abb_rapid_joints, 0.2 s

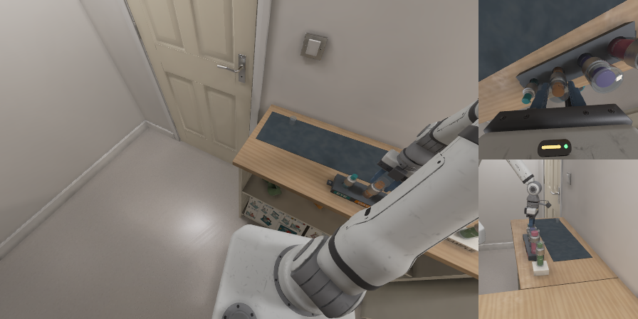R joints 36 23 121 0 42 0, 399 -246 973, -8 6 -100, -59 -81 0, 39. Torso joints 549. Base. Camera -6 165 1569, 55 12 -83, 22 -98 0
MoveAbsJ [36.0,23.1,120.7,0.3,41.8,-0.4], vmax, fine, tool0;
g_MoveTo 38.5;
Set_torso [549.0];
Set_base [0.0,0.0,0.0];

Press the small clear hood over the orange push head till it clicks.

MoveAbsJ [36.0,22.9,121.4,0.3,41.3,-0.3], vmax, fine, tool0;
g_MoveTo 28.4;
